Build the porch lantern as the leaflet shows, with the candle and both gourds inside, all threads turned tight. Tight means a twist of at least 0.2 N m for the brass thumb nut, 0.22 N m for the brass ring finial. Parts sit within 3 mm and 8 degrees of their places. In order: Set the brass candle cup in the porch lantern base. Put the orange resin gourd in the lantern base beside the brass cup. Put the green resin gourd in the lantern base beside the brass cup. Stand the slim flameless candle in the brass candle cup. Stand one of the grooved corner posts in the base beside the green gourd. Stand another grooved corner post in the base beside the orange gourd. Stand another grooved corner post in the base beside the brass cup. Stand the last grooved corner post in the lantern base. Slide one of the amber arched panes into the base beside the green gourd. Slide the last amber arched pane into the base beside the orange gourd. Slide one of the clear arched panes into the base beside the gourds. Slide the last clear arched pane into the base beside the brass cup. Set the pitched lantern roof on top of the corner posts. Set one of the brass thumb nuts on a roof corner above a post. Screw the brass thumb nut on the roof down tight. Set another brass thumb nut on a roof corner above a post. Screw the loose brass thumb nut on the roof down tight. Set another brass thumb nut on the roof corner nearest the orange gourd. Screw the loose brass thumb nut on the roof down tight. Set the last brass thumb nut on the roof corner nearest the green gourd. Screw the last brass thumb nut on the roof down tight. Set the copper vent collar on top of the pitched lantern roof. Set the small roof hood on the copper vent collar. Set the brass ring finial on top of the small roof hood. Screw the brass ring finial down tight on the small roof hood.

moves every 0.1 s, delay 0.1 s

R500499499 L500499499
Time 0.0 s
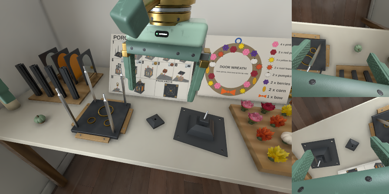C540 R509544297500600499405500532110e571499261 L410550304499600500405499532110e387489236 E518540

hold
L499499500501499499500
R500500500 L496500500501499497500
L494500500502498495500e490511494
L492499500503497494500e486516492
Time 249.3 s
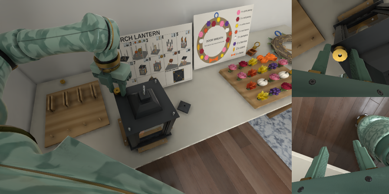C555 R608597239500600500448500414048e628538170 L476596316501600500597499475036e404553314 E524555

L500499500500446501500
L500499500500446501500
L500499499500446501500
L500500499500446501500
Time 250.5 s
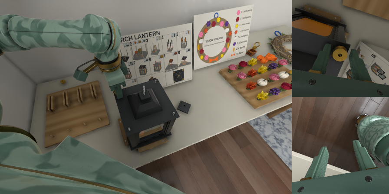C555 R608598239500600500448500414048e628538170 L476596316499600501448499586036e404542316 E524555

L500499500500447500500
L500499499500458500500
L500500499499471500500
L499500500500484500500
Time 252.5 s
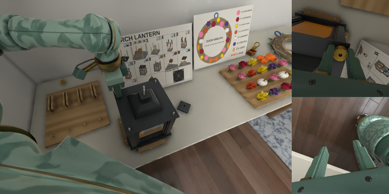C555 R608598239500600500448500414048e628538170 L476596316500600500465500594023e404542316 E524555

L500499500500554499500e500511499
L500499500500554499500
L500499500500554499500
L500499500501555499500
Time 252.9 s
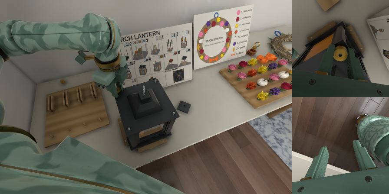C555 R608597239500600500448500414048e628538170 L476596316500600500551500586023e404546315 E524555

L500499500501554499500
L501499500500554498500
L501499500500555498500
L501499500500554499500
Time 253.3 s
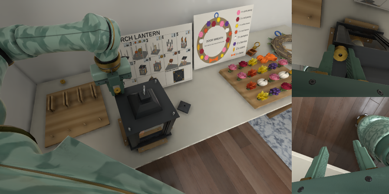C555 R608597239500600500448500414048e628538170 L476596316500600500597500525023e404550315 E524555

L501499500501555499500
L501499500500555498500
L501499500500554498500e501514497
L501499500500554498500
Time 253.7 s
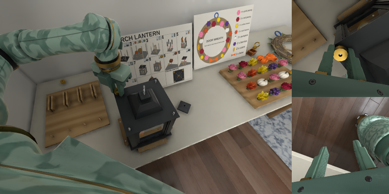C555 R608597239500600500448500414048e628538170 L476596316500600500585500448023e405553315 E524555

L501499500500554498500
L501499500500555498500
L501499500500554498500
L501499500500554499500e504515498
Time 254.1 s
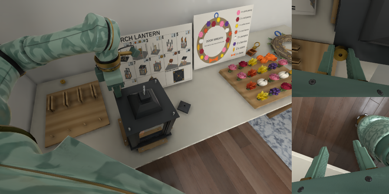C555 R608598239500600500448500414048e628538170 L476596316500600500524500403023e406559314 E524555

L501500500500554499500
L501500499500555499500
L501500499500555498500
L501500499500548498500
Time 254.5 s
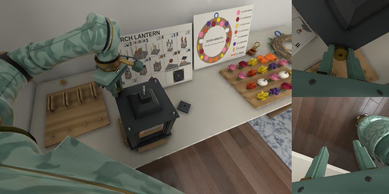C555 R608597239500600500448500414048e628538170 L476596316499600500448499415023e408564313 E524555

L500500499500537499500e505514496
L500500499500523499513
hold
L500500499500502500500
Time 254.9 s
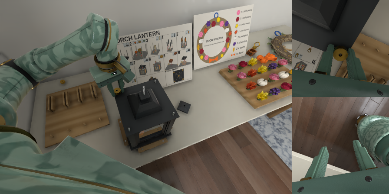C555 R608598239500600500448500414048e628538170 L475596316500600500416500446025e409569311 E524555

hold
L501499500500492500500
L500499500500479500500
L500499500500464500500
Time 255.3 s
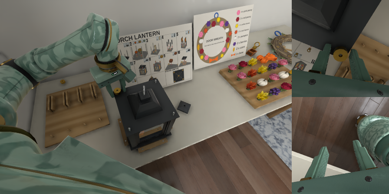C555 R608598239500600500448500414048e628538170 L476596316500600500417500444036e409569312 E524555

L500500499500453501500
L500500500500447501500e495488503
L500499500500446500500
L500499500500445500500
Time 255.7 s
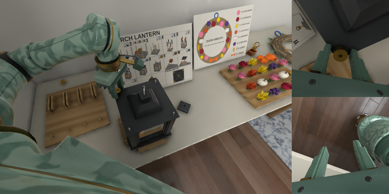C555 R608598239500600500448500414048e628538170 L476596316499600500465500406036e408564313 E524555

L500499500500445500500
L500499500500445500500
L500499499499446500500
L500500499499446501500e497492501
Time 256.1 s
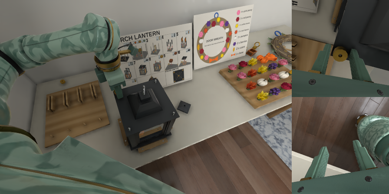C555 R608597239500600500448500414048e628538170 L476596316500600500552500414036e406558314 E524555

L499500500500446501500
L500500500500446501500
L500499500500446501500
L500499500500445501500
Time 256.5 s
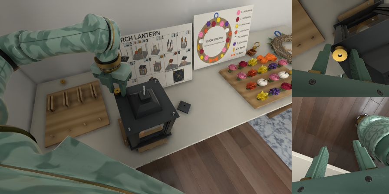C555 R608598239500600500448500414048e628538170 L476596316500600500597500476036e405554314 E524555

L500499500500445500500
L500500499500445500500
L499500499500446501500
L499499500499446501500
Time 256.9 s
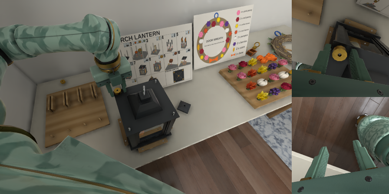C555 R608598239500600500448500414048e628538170 L476596316501600501590499544036e404549315 E524555

L500499500499445500500
L500500500500445500500
L500500499500445501500
L500499500500446501500
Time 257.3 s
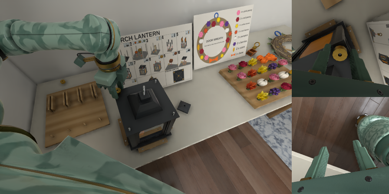C555 R608598239500600500448500414048e628538170 L476596316500600501522499598036e404545315 E524555

L500499500499446501500
L499500500499446500500
L500500499500445500500
L500499499500446501500
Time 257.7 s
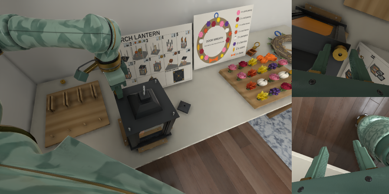C555 R608598239500600500448500414048e628538170 L476596316500600500446500584036e404542316 E524555

L500499500500445501500
L500499500500452500500
L500500500500464500500
L499500499500477500500
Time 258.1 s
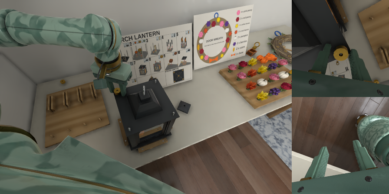C555 R608598239500600500448500414048e628538170 L476596316500600500404500527036e404539316 E524555

hold
L500499500
L500499500500500500500
hold
hold
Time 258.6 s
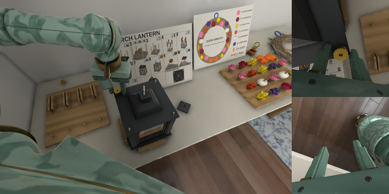C555 R608598239500600500448500414048e628538170 L476596316500600500401500513036e404538316 E524555

L500500500500500500483
hold
L500499499
hold
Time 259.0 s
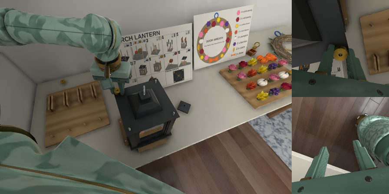C555 R608598239500600500448500414048e628538170 L476596316499600500401499513024e404538316 E524555

L500499499500508500493
L500499500500522500504
L500499500500536499500
L500499500500547499500e499510499
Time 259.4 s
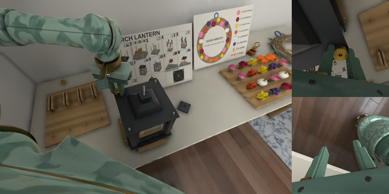C555 R608598239500600500448500414048e628538170 L476596316499600500406499533023e404538316 E524555

L500499500500552499500
L500499500500554499500
L500499500500554499500
L500500500500554499500
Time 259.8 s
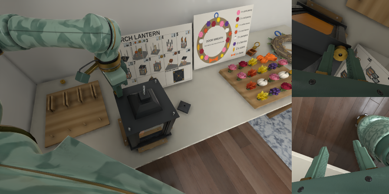C555 R608597239500600500448500414048e628538170 L476596316499600500453500588023e404542316 E524555

L500500500500555499500
L500500500500555499500
L500500500500555499500
L500500500500555499500
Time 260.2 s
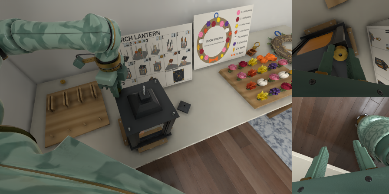C555 R608598239500600500448500414048e628538170 L476596316500600500530500595023e404545316 E524555

L500500500500555499500
L500500500500555499500
L500500500500554498500
L500500500500555498500
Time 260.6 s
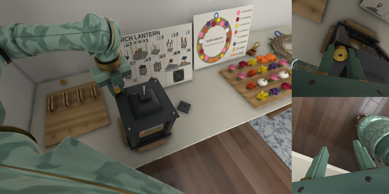C555 R608598239500600500448500414048e628538170 L476596316500600500589500545023e404548315 E524555

L500500500501554499500
L500500500501554499500e502513498
L500500500500555499500
L500500500500555498500
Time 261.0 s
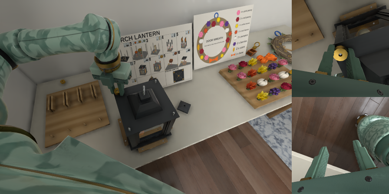C555 R608598239500600500448500414048e628538170 L476596316499600500595500468023e405553315 E524555

L501500500500554498500
L501500500500554498500
L500500499500555498500
L500500499500555498500e503517496
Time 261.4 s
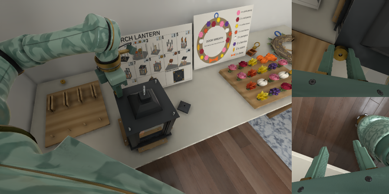C555 R608598240500600500448500414048e628538170 L476596316500600500544500410023e406557314 E524555

L500500499500555499500
L500500499500554499500
L500500499500555499500
L500500499500555499500
